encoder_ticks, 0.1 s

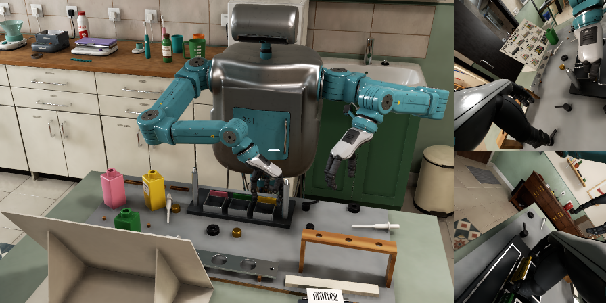R joints 83 16 -79 101 74 -61 -9, 446 77 63, 12 1 -99, 1 100 1, 38, tips 15 10 124, 15 81 126, 6 45 63. L joints 103 68 -76 111 89 -69 10, 514 279 194, 1 3 -100, -83 56 1, 66, tips 15 -4 125, 24 -82 125, 6 -87 125. Torso joints 244. Base. Camera 1622 247 834, -86 -21 -46, -24 97 0
2997,2234,1155,3201,2889,1349,1940,38,15,10,124,15,81,126,6,45,63,3224,2824,1180,3315,3064,1258,2158,66,15,-4,125,24,-82,125,6,-87,125,244,0,0,2048

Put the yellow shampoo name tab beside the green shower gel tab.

3014,2238,1167,3210,2905,1334,1945,42,15,8,124,15,85,126,6,45,64,3220,2726,1126,3286,2930,1280,2319,51,15,-12,124,24,-77,125,6,-75,125,241,0,0,2048
